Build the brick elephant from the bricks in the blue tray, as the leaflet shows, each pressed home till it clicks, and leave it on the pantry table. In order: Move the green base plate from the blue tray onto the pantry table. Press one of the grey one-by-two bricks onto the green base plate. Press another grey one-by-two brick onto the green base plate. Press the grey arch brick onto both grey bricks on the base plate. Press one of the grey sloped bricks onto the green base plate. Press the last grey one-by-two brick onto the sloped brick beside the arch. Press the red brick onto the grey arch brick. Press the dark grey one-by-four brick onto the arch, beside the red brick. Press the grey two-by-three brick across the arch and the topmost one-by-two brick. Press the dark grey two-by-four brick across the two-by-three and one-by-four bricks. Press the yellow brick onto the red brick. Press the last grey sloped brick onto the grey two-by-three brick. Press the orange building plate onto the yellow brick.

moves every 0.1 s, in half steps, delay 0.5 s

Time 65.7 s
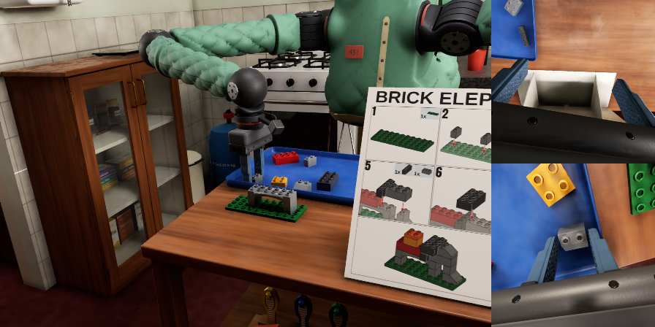C520 R498597488500600500443500418039e431524595 L621523441500600500580500440110e739493478

R501470503
R498442499
R494434481500498500500
R486444460500494500500
R477456438500492500500
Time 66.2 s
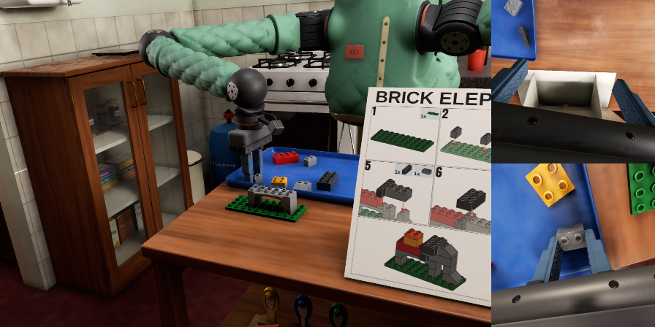C520 R497597488500600500443500418030e431525595 L621523441500600500580500440110e739493478

R471466423500492500500
R470482416500492500500
R474500422500492500500e533502438
R479510443497494501500e527508449
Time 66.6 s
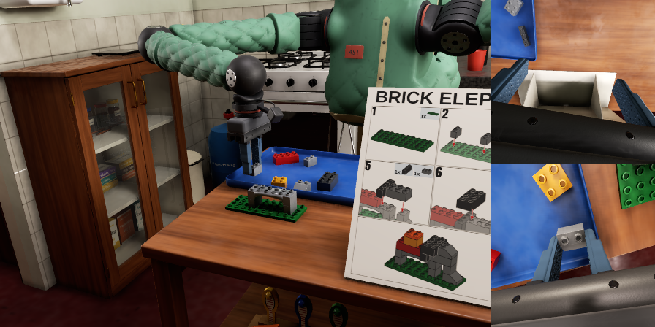C520 R497588487500600500444500417030e431521594 L621523441500600500580500440110e739493478

R486508464497496501500
R494502486
hold
R499498502
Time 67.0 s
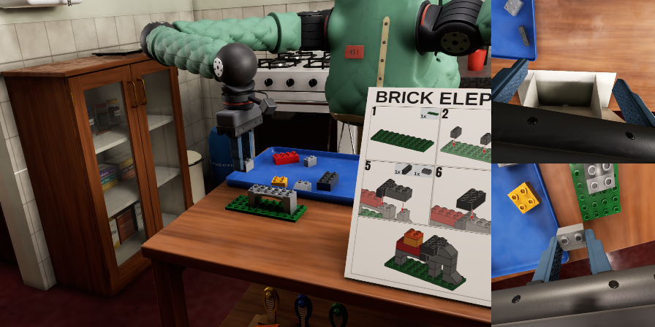C520 R492582472500600501448501414030e436518585 L621523441500600500580500440110e739493478

hold
R499502502
R498514504
R498528504
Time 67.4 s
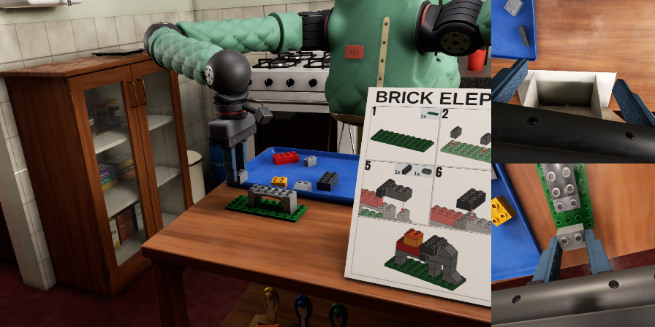C520 R489584463500600500451500413030e439519579 L621523441500600500580500440110e739493478

R499538502
R501538503
R501530503
R501520503
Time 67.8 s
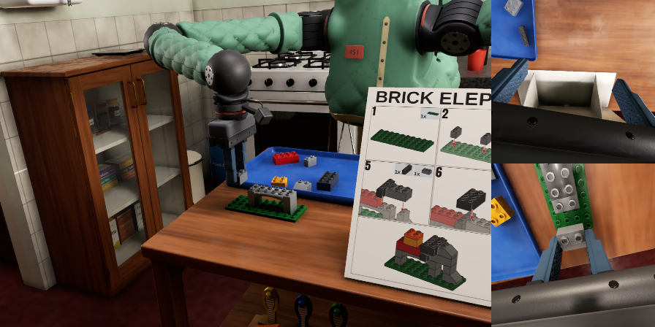C520 R489584462500600500451500413030e439519579 L621523441500600500580500440110e739493478

R501512503
R501506503
R499504502
R499506502
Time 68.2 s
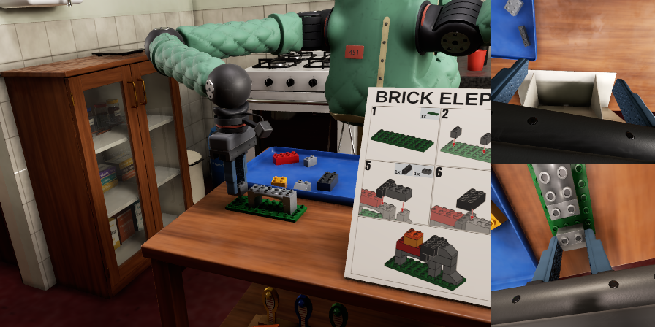C520 R489592462500600500451500413030e439523579 L621523441500600500580500440110e739493478

R498510504
R498516504
R498520504
R498520504
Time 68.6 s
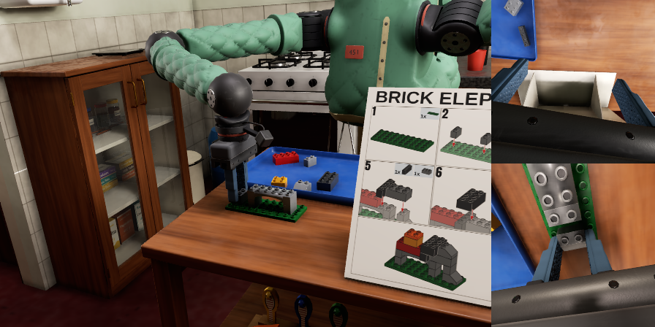C520 R489595462500600500451500413030e440525578 L621523441500600500580500440110e739493478

R499522502
hold
hold
R498510504
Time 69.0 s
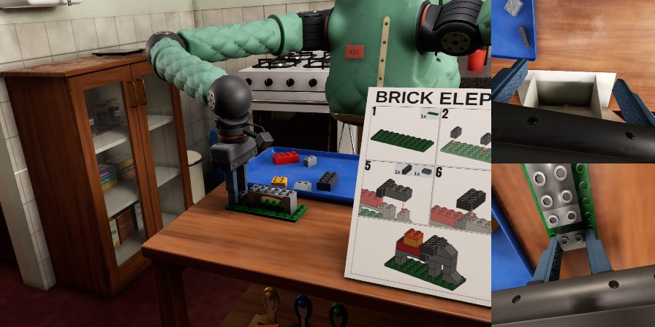C520 R489596462500600500451500413030e440526578 L621523441500600500580500440110e739493478

R498500504500500500510
R498498504500500500509
hold
hold
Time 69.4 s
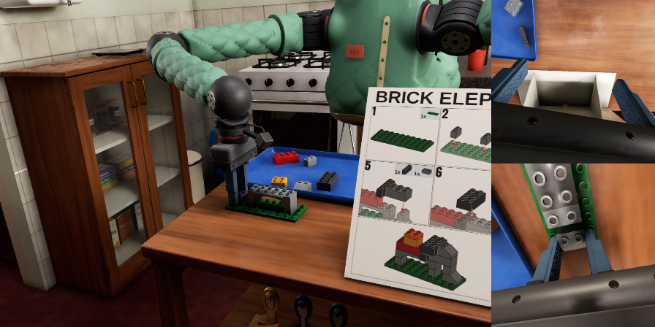C520 R489596462500600500451500413030e440526578 L621523441500600500580500440110e739493477

hold
hold
R501496503
hold
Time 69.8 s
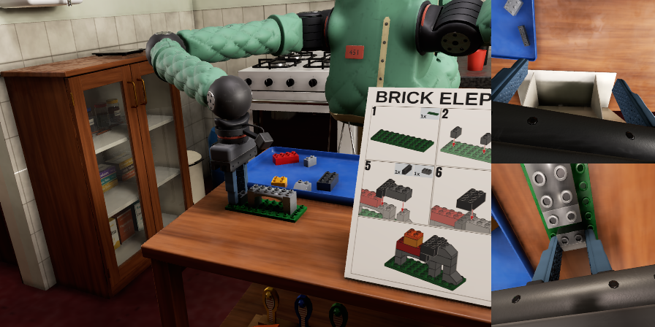C520 R489596462500600500451500413032e440526578 L621523441500600500580500440110e739493478

hold
hold
hold
R501482503
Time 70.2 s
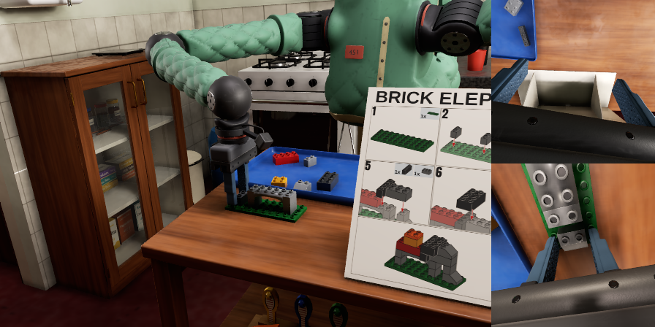C520 R489596462500600500451500413039e439526579 L621523441500600500580500440110e739493478

R499464502
R499444502
R504440506500502500500
R521444526500506500500
R540458546500510500500e496476509
R559480567500514500500e493486514
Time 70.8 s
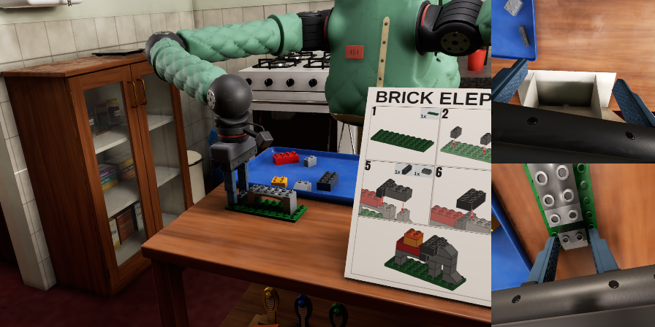C520 R489594462500600500451500413039e439525579 L621523441500600500580500440110e739493478

R571494577500516500500 Le491490496
R576504582500518500500
R576506585501518498500
R578514585501518498500
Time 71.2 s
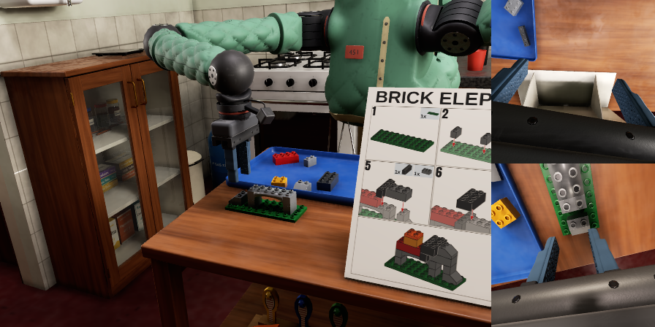C520 R492583465500600500449500414039e439520580 L621523441500600500580500440110e739493478

R575510584500518500500
R575510584500518500500
R575510584503516499500
R574514581503516499500
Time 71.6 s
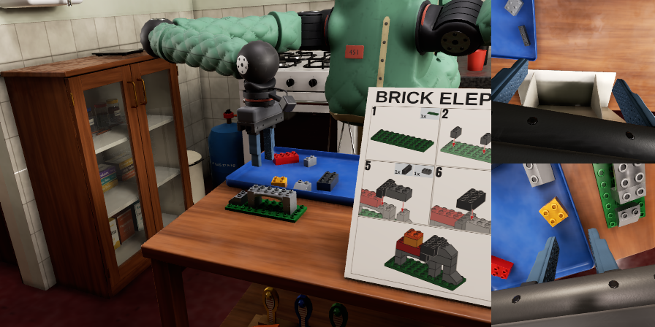C520 R506583481499600499439499421039e436516585 L621523441500600500580500440110e739492478

R568518574501516498500
R554518558500512500500
R536512540500508500500
R517504520e504506491
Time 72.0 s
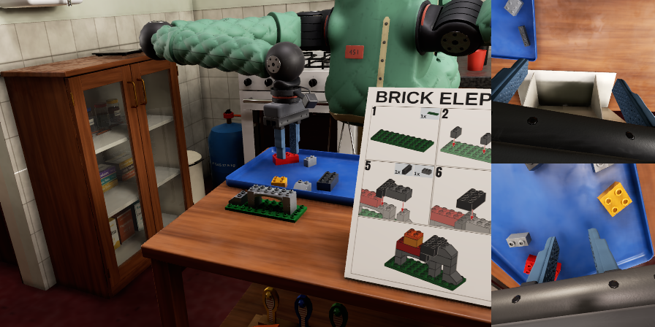C520 R521585498499600499430499429039e434518589 L621523441500600500580500440110e739493478

R505500509501502498500e502500496
hold
hold
R498510504
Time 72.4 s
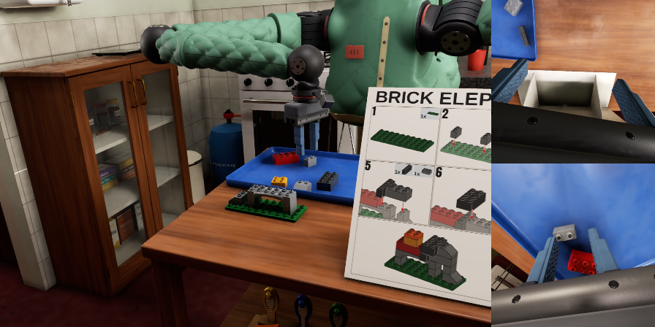C520 R533589511499600500423499436039e434521588 L621523441500600500580500440110e739493478

R498522504
R500528504
R501526503
R501518503
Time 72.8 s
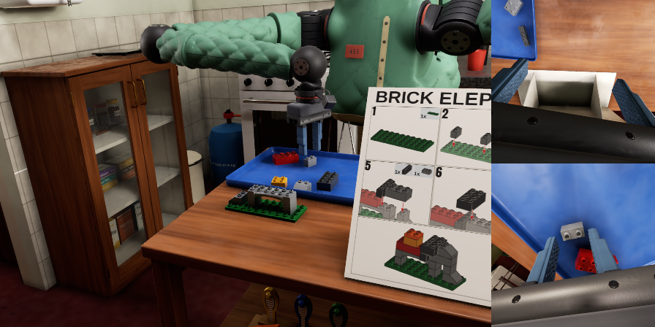C520 R534590513500600500422500437039e434520588 L621523441500600500580500440110e739492478

R499510502
hold
hold
R501496503500500500480
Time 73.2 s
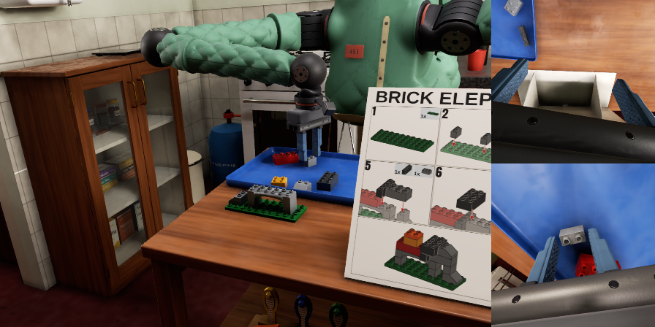C520 R534594513500600500422500437039e434523588 L621523441500600500580500440110e739492478

hold
hold
hold
hold
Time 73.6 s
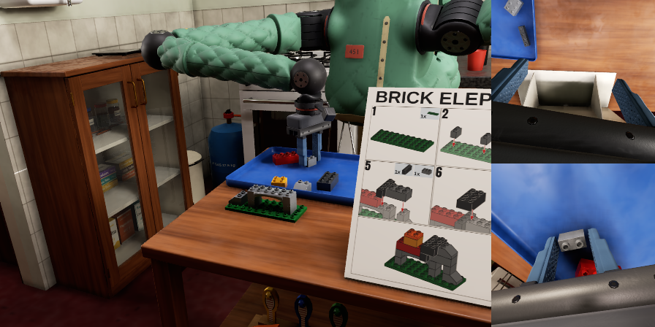C520 R534597513500600500422500437039e434525588 L621523441500600500580500440110e739492478

hold
R499470502
R496444498
R481440480498496499500
R462456459500490500500
R442468438500484500500e505482494
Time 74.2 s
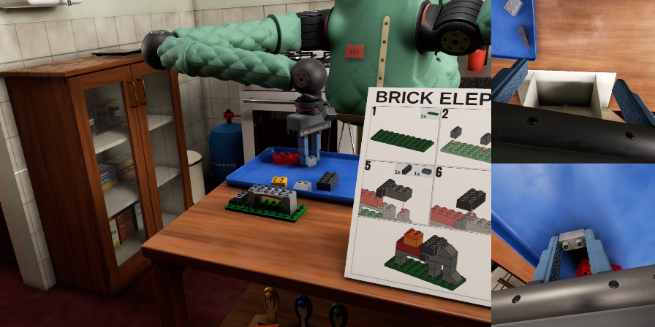C520 R534597513500600500422500437030e434525588 L621523441500600500580500440110e739492478

R433478427500482500500
R428484420499482502500
R427486417497484501500
R426488419497482501500
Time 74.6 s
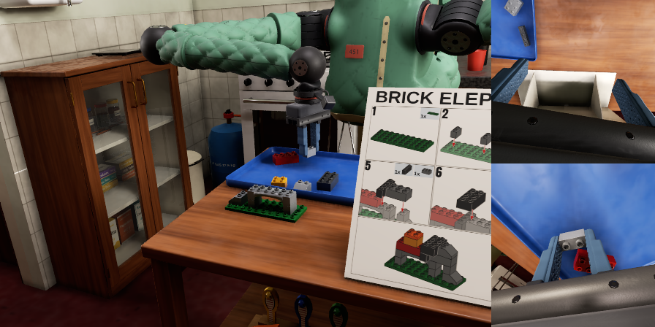C520 R533589511500600500423500436030e434521589 L621523441500600500580500440110e739492478

R427488422498482499500e512498475
R428488420499482502500e515500470
R426490419499484502500e520502463
R431500423499484502500e522512460 Le492500494
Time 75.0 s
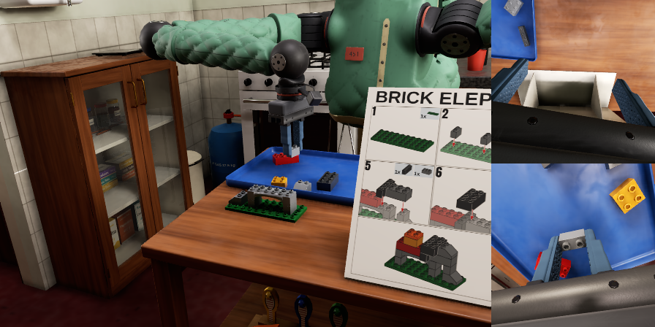C520 R520584496500600501431501428030e434518588 L621523441500600500580500440110e739493478

R433504427498484499500e521512461
R451506445497486501500e518512464
R467514468499492502500
R485504486
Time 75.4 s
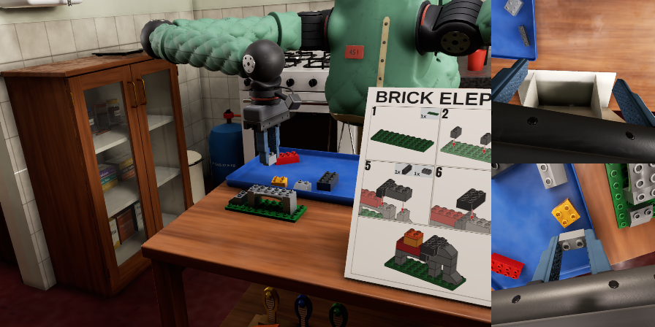C520 R506581479500600500441500420030e436517584 L621523441500600500580500440110e739492478

hold
R502498501
hold
R499500502
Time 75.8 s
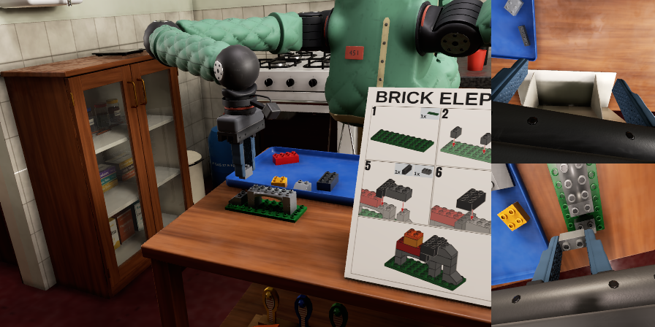C520 R494582465501600500449501414030e439518579 L621523441500600500580500440110e739493478

R499510502500498500500
R499522502
R499524502
R499518502
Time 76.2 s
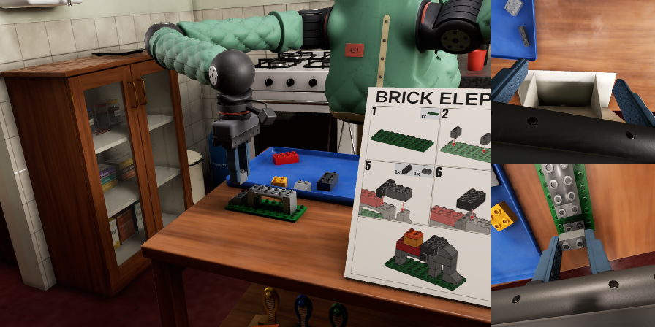C520 R491584461500600500451500413030e440519577 L621523441500600500580500440110e739492478

R501512503498500499500
R501506503
R499504502
R499504502
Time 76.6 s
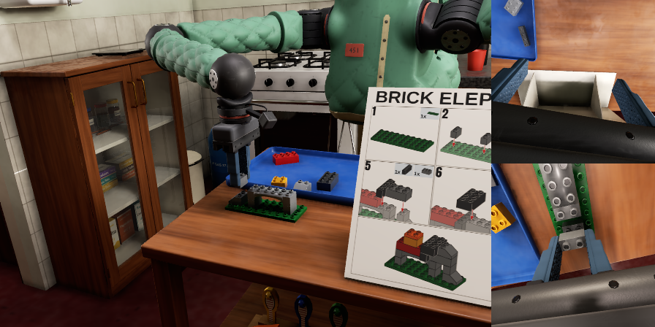C520 R491587461500600501452500412030e440520577 L621523441500600500580500440110e739492478

R501510503
R501514503
R501514503
hold
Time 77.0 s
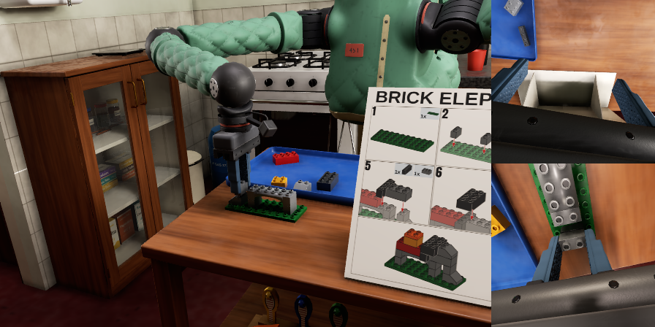C520 R491590461500600500452500412030e440522577 L621523441500600500580500440110e739492478

hold
R499502502
R499500502500500500510
R499498502500500500509
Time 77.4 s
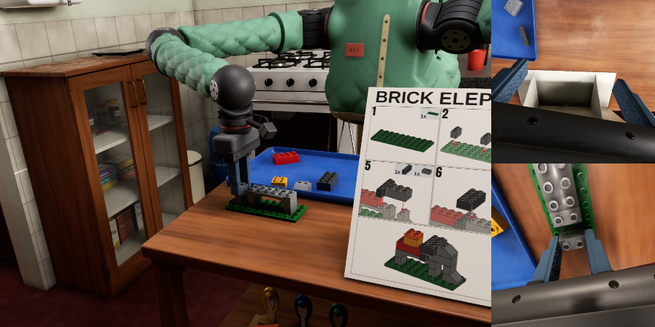C520 R491591461500600500452500412030e440523577 L621523441500600500580500440110e739492478

R500498504
R500496504
hold
hold
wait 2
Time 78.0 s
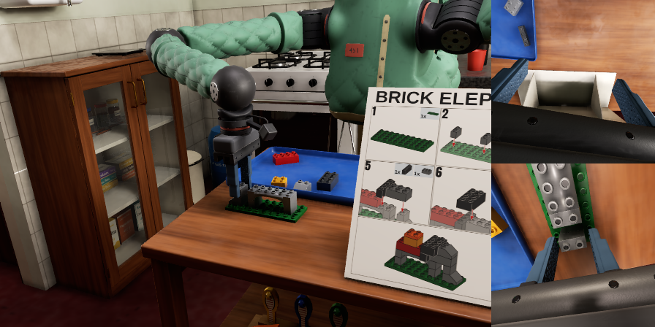C520 R491591461500600500452500412040e441523577 L621523441500600500580500440110e739492478

hold
hold
R501474503
R503452508500498500500
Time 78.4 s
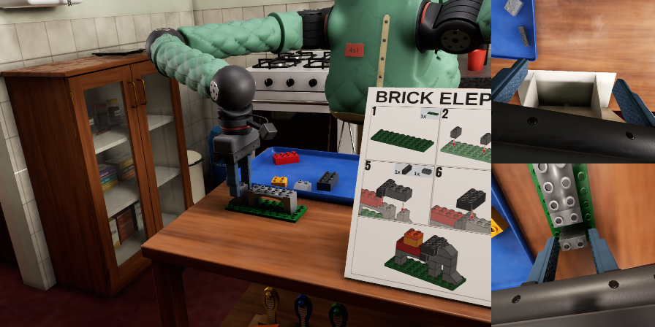C520 R491591461500600500452500412039e440523577 L621523441500600500580500440110e739492478

R513446529500490500500
R526462555500482500500
R536478580500474500500
R543494597500468500500
R548504602500468500500e478502545
R548510602501468498500e479504543 Le492496494
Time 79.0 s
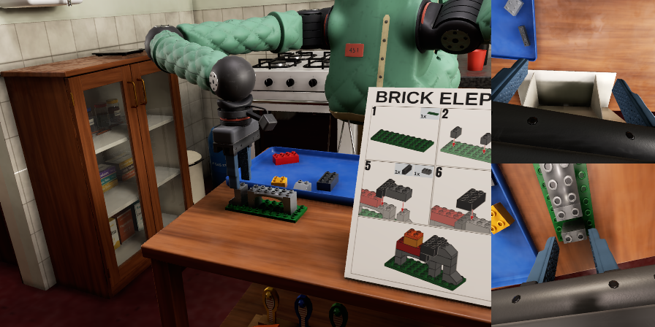C520 R491586462500600500453500412039e440521577 L621523441500600500580500440110e739492478

R550510603501468498500
R550508603501468498500
R550514603501468498500
R550512603500468500500
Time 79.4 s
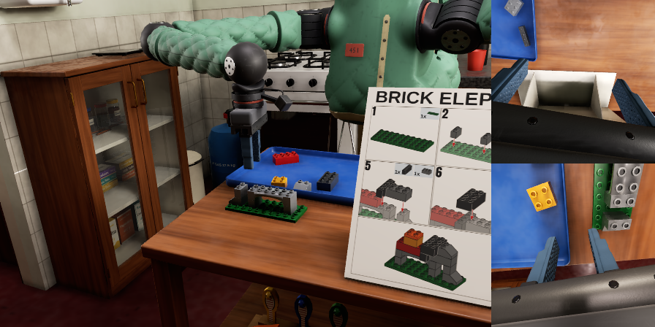C520 R499582478499600500471499404039e435519586 L621523441500600500580500440110e739492478

R546514596500470500500e489506530
R544518591503470499500
R533516570503476499500
R522512546500486500500
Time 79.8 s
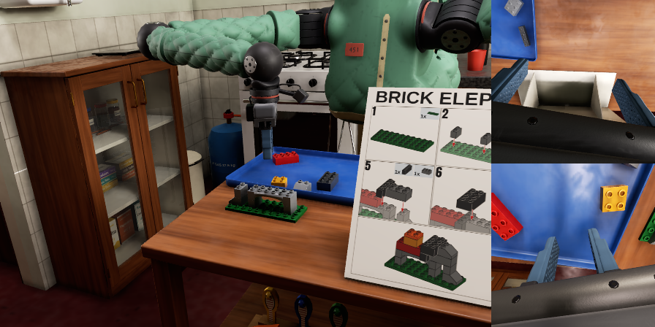C520 R508585499500600499493499400039e430519596 L621523441500600500580500440110e739492478

R511506523500494500500
hold
hold
hold
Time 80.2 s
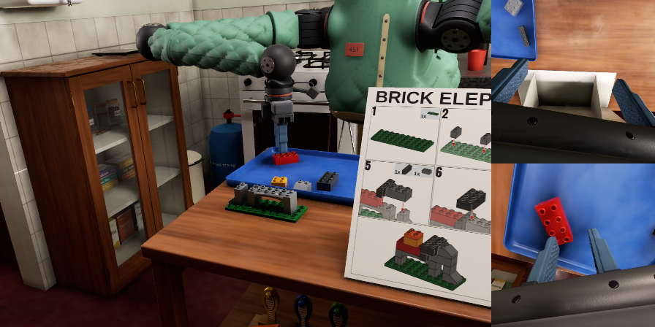C520 R517588518500600500515500401039e427520605 L621523441500600500580500440110e739492478

R499502502500498500500 Le491504496
R499510502
R501524503
R500528500
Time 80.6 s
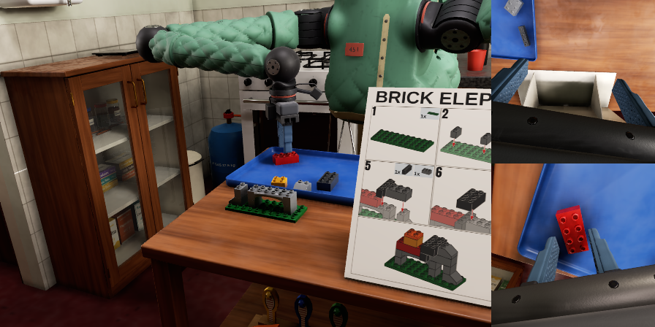C520 R519590522500600500519500402039e426521606 L621523441500600500580500440110e739492478

R501528503
R501514503
R501504503
hold
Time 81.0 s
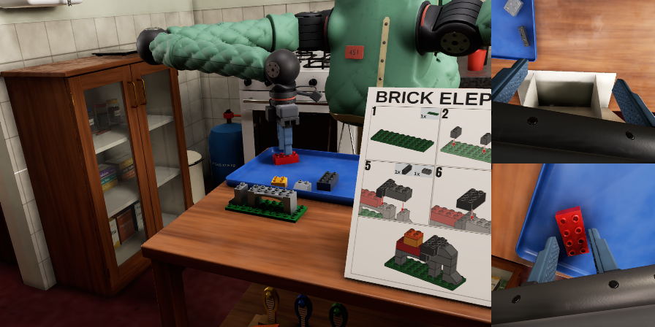C520 R519592522500600500520500402039e426523606 L621523441500600500580500440110e739493478

hold
R499498502500500500480
hold
hold
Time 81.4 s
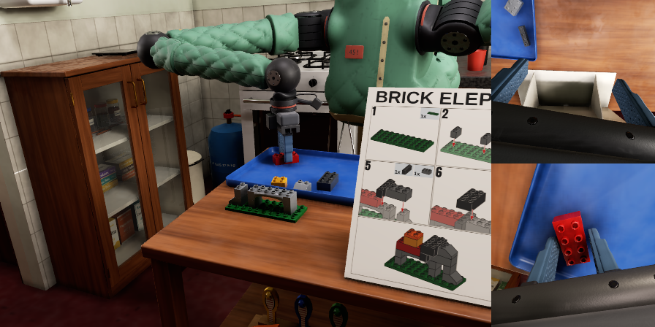C520 R519596522500600500520500402039e427526606 L621523441500600500580500440110e739493478

hold
hold
hold
hold
hold
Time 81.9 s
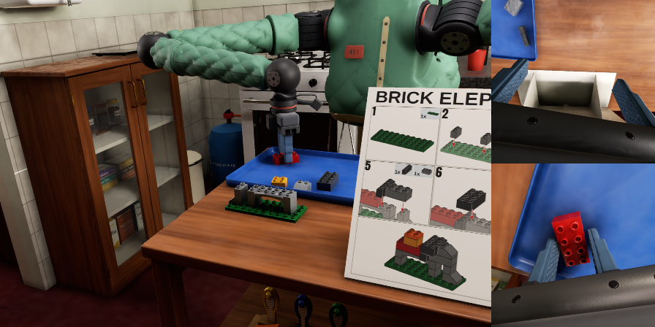C520 R519597522500600500520500402031e427526606 L621523441500600500580500440110e739493478

R498468504
R499444497
R496438471500510500500
R492454440500520500500e514480458
R486468411500528500500e520484441
R483478394498530499500e527490431 Le492496494
R483484389498532499500
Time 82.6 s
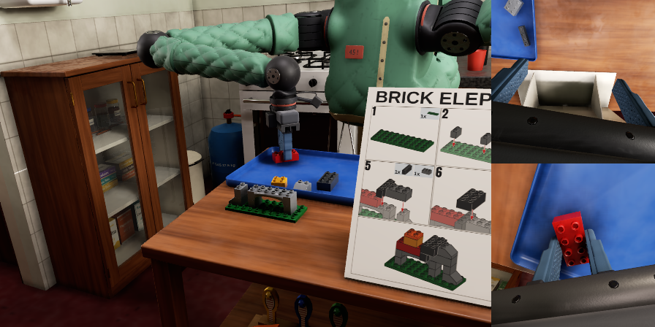C520 R519593522500600500520500402030e427526606 L621523441500600500580500440110e739493478

R481488388497532501500
R482482387499532502500
R481488388499532502500
R482488387497532501500
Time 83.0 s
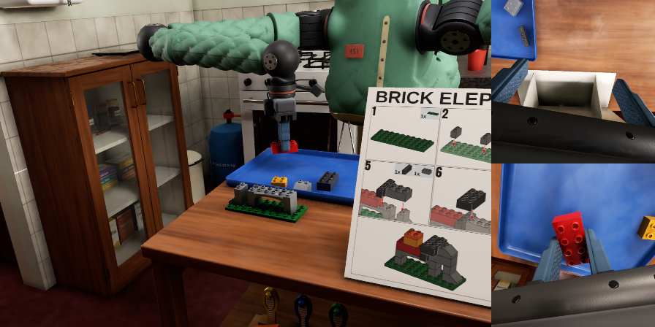C520 R518585511500600501508501400030e429520599 L621523441500600500580500440110e739493478

R481490388497532501500
R481496388498532499500e553500419
R484504396498530499500e553506424 Le493492496
R487508422497522501500
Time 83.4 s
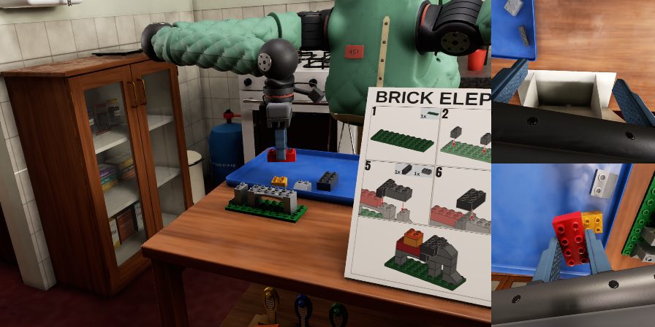C520 R514582484500600501482501402030e436519585 L621523441500600500580500440110e739493477

R492508449497516501500
R494510477
hold
R498498504499500502500
